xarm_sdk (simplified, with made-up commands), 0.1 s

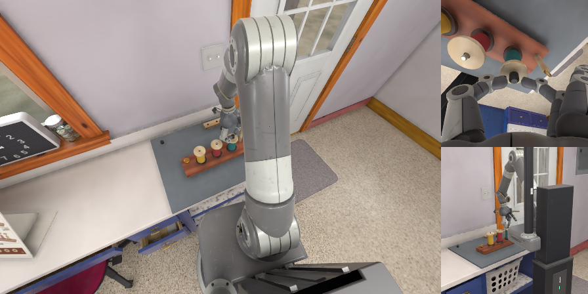R 535 -68 946, -11 -14 -98, 60 -80 4, 25, tips 0 -25 157, 30 120 161, 0 23 160, -30 124 158. Base. Head -15 56. Camera 9 138 1661, 55 -14 -82, -25 -97 0
arm.set_servo_cartesian([534.7, -67.9, 945.9, 177.4, 9.8, 36.1])
arm.set_gripper_position(137)
arm.move_thumb(0.0, -25.2, 157.3)
arm.move_index(30.3, 120.1, 161.0)
arm.move_middle(0.0, 22.7, 159.9)
arm.move_ring(-30.3, 123.6, 157.6)
base.move(0.0, 0.0, 0.0)
head.move(-14.7, 55.6)

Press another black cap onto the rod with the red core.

arm.set_servo_cartesian([534.8, -67.9, 956.7, 177.4, 9.8, 36.1])
arm.set_gripper_position(134)
arm.move_thumb(0.0, -25.1, 157.4)
arm.move_index(30.3, 125.1, 157.0)
arm.move_middle(0.0, 22.8, 159.8)
arm.move_ring(-30.3, 124.3, 156.9)
head.move(-14.6, 55.6)
